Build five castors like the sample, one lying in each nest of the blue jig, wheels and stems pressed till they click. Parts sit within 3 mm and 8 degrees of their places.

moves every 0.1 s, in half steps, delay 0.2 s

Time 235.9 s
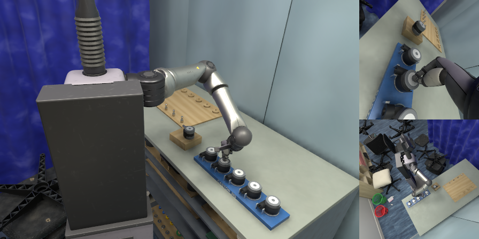C530 R550671465501600501487500599000t506539603i515540604m505537562r492534555e526589497

R502520502t507507498i501494497m500500497r500500497
R500508502
R498494508
R484480530500492502500t507508497i501493497m500500497r500500498
R466470552500484502500r500500498
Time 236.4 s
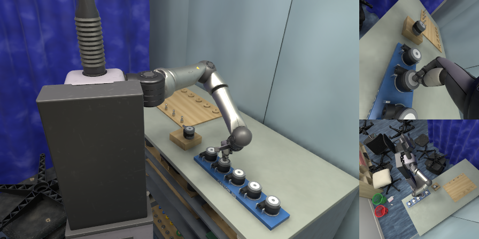C530 R550671465501600500487500599000t506541603i515538603m505537560r492534553e526589497

R448472574500476500500m500500497r500500498
R440484584500474500500r500500498
R448502576500476500500m500500497r500500498
R460516560500480500500r500500498
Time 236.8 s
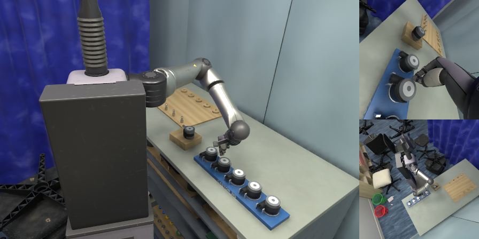C530 R546668472500600500480500598000t506541602i515537603m505537558r492534551e519587502

R476526534m500500498r500501498
R486530516t507501501i500501501m500500498
R494528504m500500499r500501500
R498524500t506501500m500500501r500501501
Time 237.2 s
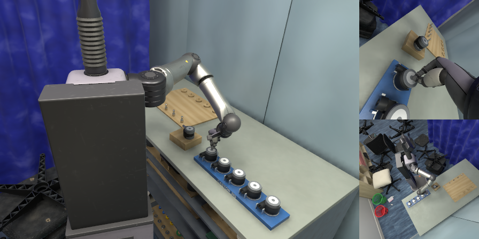C530 R539669482500600500468500595000t506541602i515537603m505537555r492534549e510585508

R498524502t507502500i500498499m500499502r500500502
Rt507504499i500496498
Rt507507498i501494497m500499500
Rt507508498i501493497m500500499r500501499
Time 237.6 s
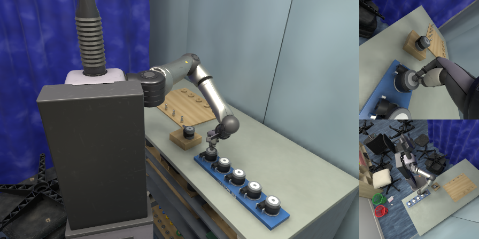C530 R539671483501600501468500595000t506541602i515537604m505537555r492535549e511586508

Rm500501498r500501498
hold
R500512502t508505499i501496498
R500496502t507496502i499505502m500499502r500499502
R498470502t507495502i499506502m500500502
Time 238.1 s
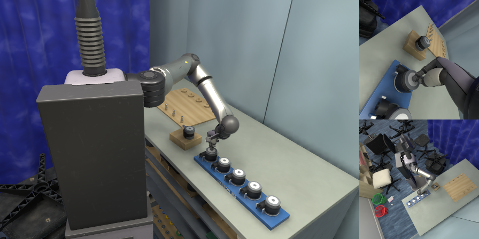C530 R539671483501600500468500595000t506541602i515537604m505538554r492536548e511586508

R498436500t506489503i498511503m500501503r500499504
R496414498t506484502i498516502m500500503r500499505
R496418498t506483501i498518501m500500505
R498444498m500499504r500499504e490464502
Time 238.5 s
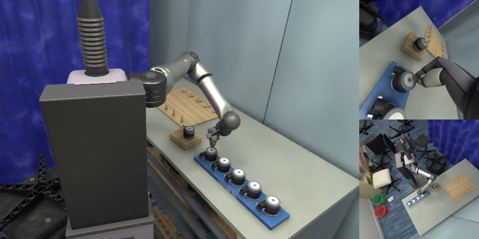C530 R539665483500600500468500595000t507537603i515541605m505538557r492535551e509584509

R500470500m500499503r500500502e498476498
Rt500497500m500499502
hold
hold
